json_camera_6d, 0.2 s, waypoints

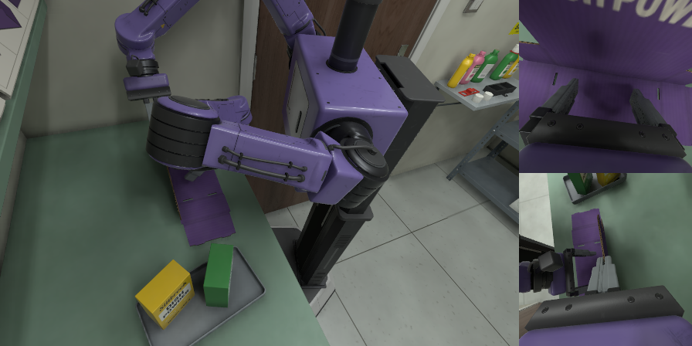R -250 -109 665, 14 95 27, -93 22 -31, 2. L -208 -27 780, -69 63 35, -35 -72 60, 94. Base. Camera 616, 10 -67 -74
{"right": {"position": [-0.250, -0.109, 0.665], "rotation": [0.351, 0.204, -0.914, -0.926, 0.223, -0.305], "gripper": 0.002}, "left": {"position": [-0.208, -0.027, 0.780], "rotation": [-0.629, -0.299, -0.718, -0.350, -0.716, 0.604], "gripper": 0.094}, "base": [0.000, 0.000, 0.000]}

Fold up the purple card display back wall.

{"right": {"position": [-0.276, -0.096, 0.650], "rotation": [0.295, 0.209, -0.932, -0.952, 0.152, -0.267], "gripper": 0.000}, "left": {"position": [-0.232, -0.017, 0.755], "rotation": [-0.646, -0.339, -0.684, -0.280, -0.728, 0.625], "gripper": 0.094}, "base": [0.000, 0.000, 0.000]}
